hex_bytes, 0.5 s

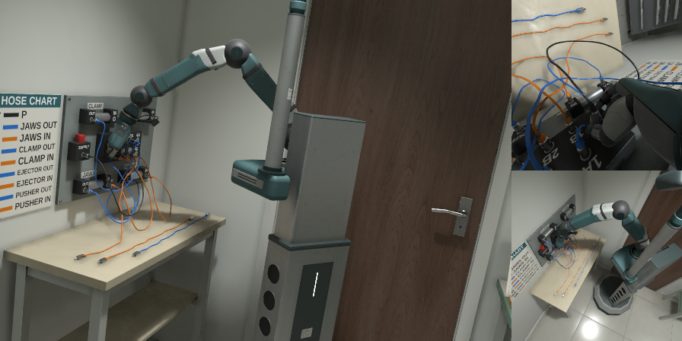R -462 338 1807, -36 71 60, -23 56 -80, 0, tips 17 34 106, 19 57 108, 6 37 73. Base. Camera 602, 3 18 98, 99 -15 0

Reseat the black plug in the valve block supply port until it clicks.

A6583E6937D37F6821FFF800800800800800800800800800800800800
